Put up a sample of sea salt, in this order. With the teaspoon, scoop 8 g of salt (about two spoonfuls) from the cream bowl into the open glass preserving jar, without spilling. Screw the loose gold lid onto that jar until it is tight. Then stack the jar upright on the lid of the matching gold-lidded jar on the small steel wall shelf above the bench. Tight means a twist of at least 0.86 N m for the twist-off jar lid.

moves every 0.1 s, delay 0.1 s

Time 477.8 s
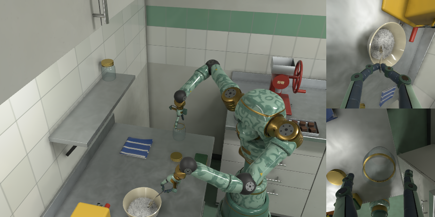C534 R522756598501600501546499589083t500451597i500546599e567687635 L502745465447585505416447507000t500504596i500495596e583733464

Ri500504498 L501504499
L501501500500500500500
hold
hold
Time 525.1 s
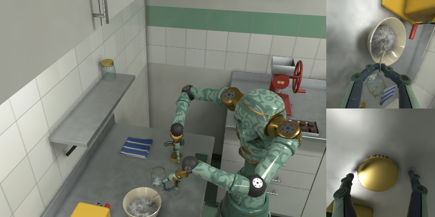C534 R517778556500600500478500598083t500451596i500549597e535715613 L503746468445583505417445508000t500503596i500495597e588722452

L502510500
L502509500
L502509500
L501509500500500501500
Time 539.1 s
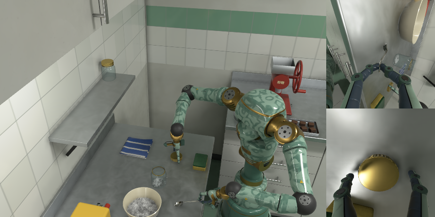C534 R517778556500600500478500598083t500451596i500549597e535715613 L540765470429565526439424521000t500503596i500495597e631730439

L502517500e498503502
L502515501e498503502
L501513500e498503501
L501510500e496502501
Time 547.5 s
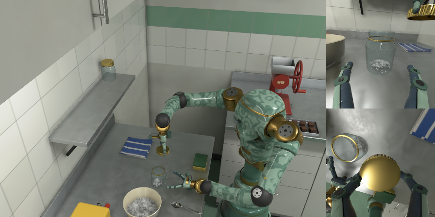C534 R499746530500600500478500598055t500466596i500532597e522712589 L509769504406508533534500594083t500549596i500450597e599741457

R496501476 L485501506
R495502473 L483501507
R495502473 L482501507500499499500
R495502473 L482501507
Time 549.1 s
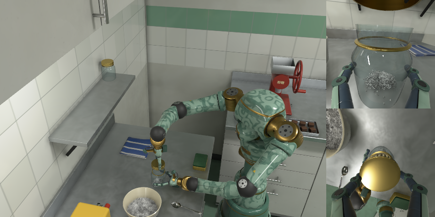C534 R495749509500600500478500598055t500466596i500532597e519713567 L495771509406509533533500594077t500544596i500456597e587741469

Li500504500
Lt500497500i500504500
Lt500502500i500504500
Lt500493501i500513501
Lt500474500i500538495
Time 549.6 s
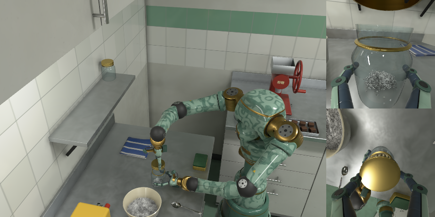C534 R495749509500600500478500598055t500466596i500532597e519713567 L495771509406509533533500594071t500542596i500460597e587741469

Lt500458492i500554480
Lt500456489i500556474
Lt500456487i500557471
Lt500458487
Lt500459487
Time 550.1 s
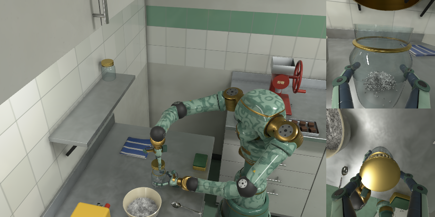C534 R495749509500600500478500598055t500466596i500532597e519713567 L495771509406509533533500594064t500537597i500462597e587741469

hold
hold
R502504500 Lt500463489i500560472
R503509499
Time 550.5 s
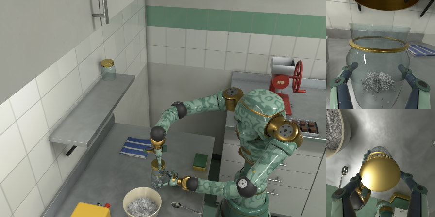C534 R495749509500600500478500598055t500466596i500532597e519713567 L495771509406509533533500594064t500534596i500459596e587741469

R503511499
R503512499
R502510500
R502507500
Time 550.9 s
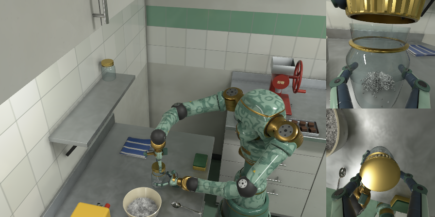C534 R495753509500600500478500598055t500466596i500532597e520715567 L495771509406509533533500594064t500534596i500459596e587741469

hold
hold
hold
R502504501
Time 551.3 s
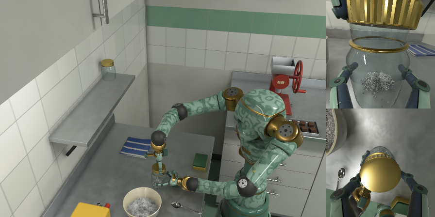C534 R495754508500600499478501598054t500467595i500532597e520715567 L495771509406509533533500594064t500534596i500459596e587741469

R502505501
R501506501
R501506501
R502507500
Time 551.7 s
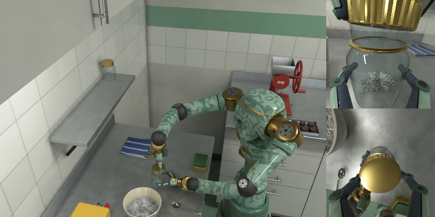C534 R495755508500600499478501598054t500467595i500532597e520716567 L495771509406509533533500594064t500534596i500459596e587741469

R502508500
R502508501
R502507501
R501503501 Li500561470
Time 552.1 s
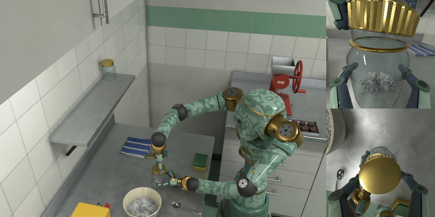C534 R495757508500600499478501598054t500467594i500531597e520717567 L495771509406509533533500594064t500534596i500459596e587741469

R501503501
R502499500
Li500560472
Li500561471
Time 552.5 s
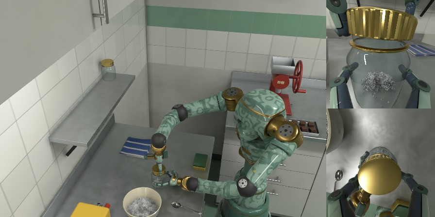C534 R496757508500600500478500598054t500466594i500531596e520717567 L495771509406509533533500594064t500534596i500460596e587741469

R501499501 L502498501
hold
hold
Rt500535491i500454478
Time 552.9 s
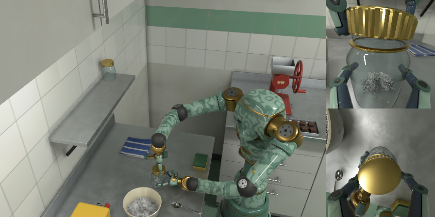C534 R495757508500600500478500598054t500466594i500531596e520717567 L495771509406509533533500594064t500534596i500459596e587741469

Rt500514500i500479497
Rt500499500i500501500
Rt500498499i500503500
Rt500496499i500505500
Rt500491500i500510500
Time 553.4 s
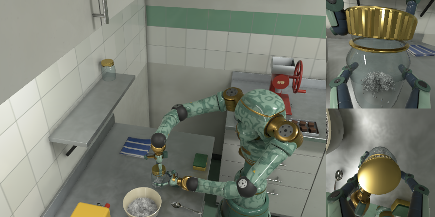C534 R495757509500600500478500598059t500463594i500533596e520717567 L495771509406509533533500594064t500534596i500459596e587741469

Rt500493501i500508500
Rt500498502i500505500
Ri500501500
hold
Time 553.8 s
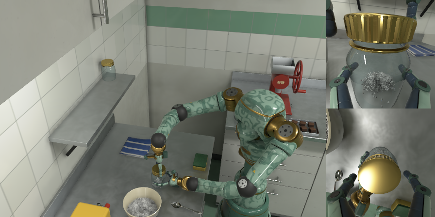C534 R495757509500600500478500598074t500457596i500542596e520717567 L495771509406509533533500594064t500534596i500459596e587741469

hold
Rt500501500
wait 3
R502497500
R501496500
R501497501
hold
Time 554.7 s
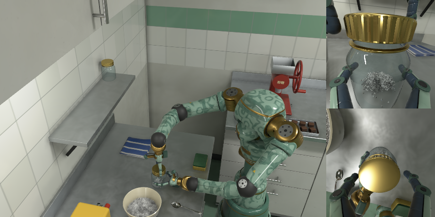C534 R495757509500600500478500598073t500458596i500542596e520716567 L495771509406509533533500594064t500534596i500459596e587741469

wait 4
R502499499
hold
hold
R502498500
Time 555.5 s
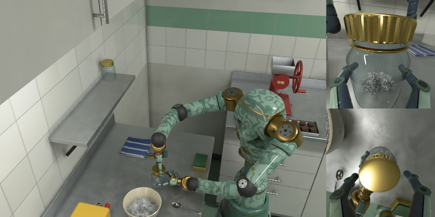C534 R495757509500600500478500598073t500458596i500542596e520716567 L495771509406509533533500594064t500534596i500459596e587741469

hold
Rt500505500i500494500
hold
Ri500494500
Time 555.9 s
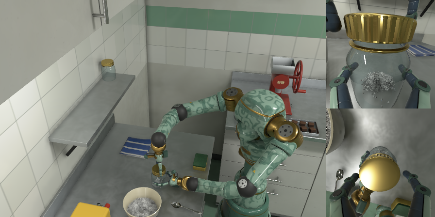C534 R495756508500600500478500598068t500461596i500539596e520716567 L495771509406509533533500594064t500534596i500459596e587741469

Rt500502500i500494500
Rt500502500i500494500
Rt500498500i500494500
Rt500504501i500492500
Rt500522499i500468493
Rt500537491i500452477
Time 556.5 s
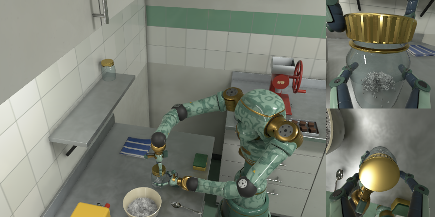C534 R495756509500600500478500598059t500462596i500532596e520716567 L495771509406509533533500594064t500534596i500459596e587741469

Rt500542485i500449467
Rt500541486
Rt500542483i500449465
hold
Rt500541484 Li500562470
hold
R502499500500501500500
R502500500500507500500
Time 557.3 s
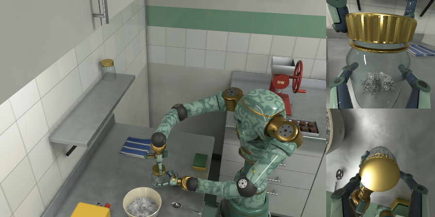C534 R495756509500600500478500598054t500466596i500531596e520716567 L495771509406509533533500594064t500534596i500459596e587741469

R502501500500515500500
R502502500500519500500
R502502500500520500500
R502501501500520500500
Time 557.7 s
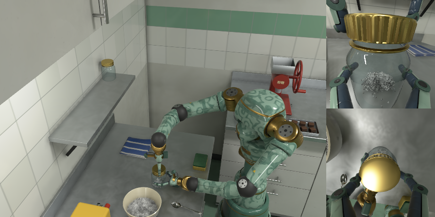C534 R496757508500600500496500600054t500466596i500531596e520717567 L495771509406509533533500594064t500534596i500459596e587741469

R502501501500521500500
R501501500500521500500
R502501500500520500500
R502501500500520500500
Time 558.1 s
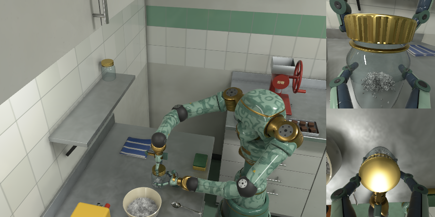C534 R496757508500600500526500597054t500466596i500531596e521717567 L495771509406509533533500594064t500534596i500459596e587741469

R502502501500520500500
R502501501500520500500
R502501500500520500500
R501501500500521500500
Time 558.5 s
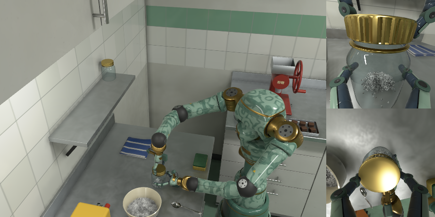C534 R496757508500600500552500585054t500466596i500531596e521718567 L495771509406509533533500594064t500534596i500460596e587741469

R502501500500521500500
R502502500500520500500
R502501500500520500500
R502501501500520500500
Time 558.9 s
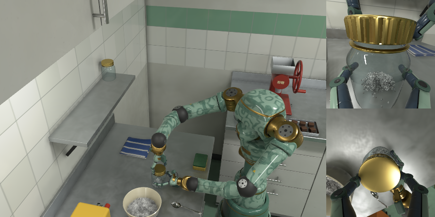C534 R496757508500600500575500566054t500466596i500531596e521719566 L495771509406509533533500594064t500534596i500460596e587741469

R502501501499520500500
R502501500500520501500 Lt500464488i500562468
R502501500500520501500
R502502500500521500500
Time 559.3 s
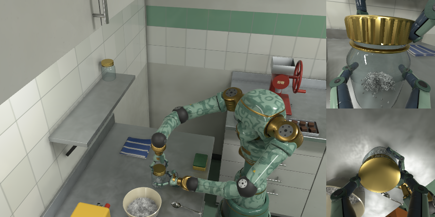C534 R496757508500600500591500542054t500466596i500531596e521720566 L495771509406509533533500594064t500535596i500460596e587741469

R501502501500521500500
R501501500500520500500
R502501500500520500500
R502502501500520500500
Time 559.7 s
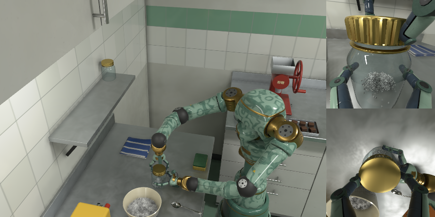C534 R496757508500600500599500513055t500466596i500531596e522721566 L495771509406509533533500594064t500535595i500460596e587741469

R502502501500520501500
R501501500500521501500 Li500561469
R501501500500521500500
R501502500500521500500
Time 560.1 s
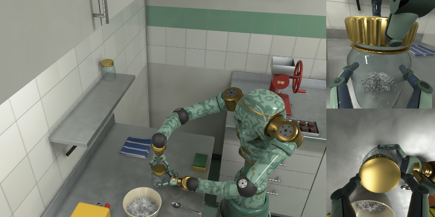C534 R496757508500600500599500484055t500466596i500531596e522721566 L495771509406509533534500594064t500535595i500460596e587741469

R502499500500497500500 L502498500500500500500
hold
Lt500463490i500562468
hold
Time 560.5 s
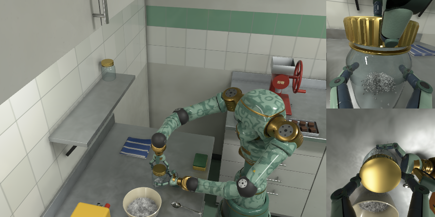C534 R496757508501600500598499480055t500467596i500532596e522721566 L495771509407509535535500594063t500535595i500461596e587741468

hold
R501499500500501501500
R501500500500506501500
R501501500500511500500
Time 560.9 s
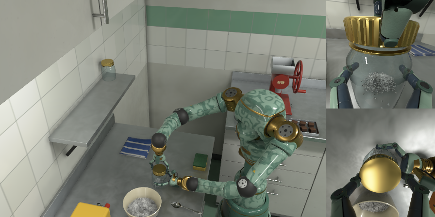C534 R496757508500600500598500479055t500467596i500532596e522722566 L495771509406509534534500594063t500535595i500461596e587741469

R501501500500513500500 Li500561470
R501501500500514500500
R501502500500515501500
R501501500500515501500
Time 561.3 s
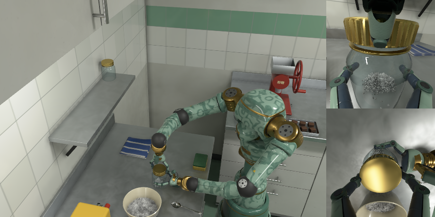C534 R496757508501600499593499464055t500467596i500533596e522722566 L495771509407510535535500594064t500535595i500461596e587741468

R502501500500515500500
R502501500500515500500t500538486i500446467
R501501500500511500500
R502502501i500446465
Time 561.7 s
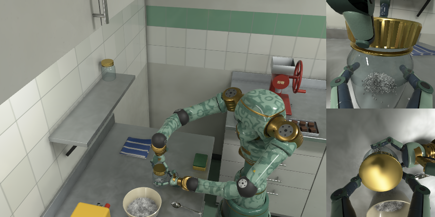C534 R496757508500600499585500447054t500468596i500533595e522723565 L495771510407510536536500593063t500536595i500462596e587741468

hold
R502502501501502500500
hold
hold
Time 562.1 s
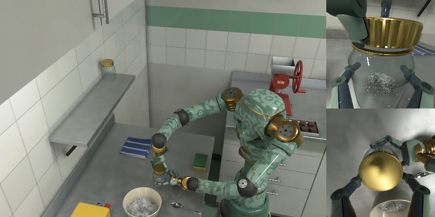C534 R496758508500600499583500444053t500468596i500532595e522723565 L495771510407509535535500594063t500537595i500463596e587741468

R503501502500508500500
R504501503500515500500
R504502504500518499500 Lt500460490i500557471
R504502503500518499500 Li500555472
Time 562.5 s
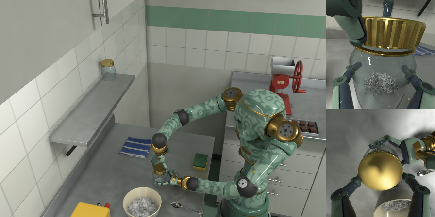C534 R496758508499600500577500437053t500468596i500532595e523723566 L495771510407509535535500594063t500539594i500465597e587741468

R504502502500512499500 Li500552474
Rt500537486i500449467 Lt500455493i500548476
hold
hold
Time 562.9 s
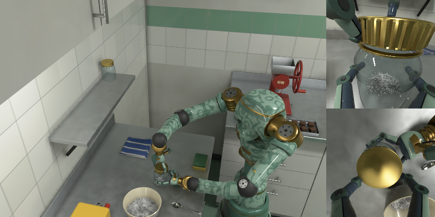C534 R496757509499600500567500425049t500469595i500529595e523724566 L496771510407509535535501594063t500544592i500470598e587741468

hold
hold
R501499500500500500500
hold
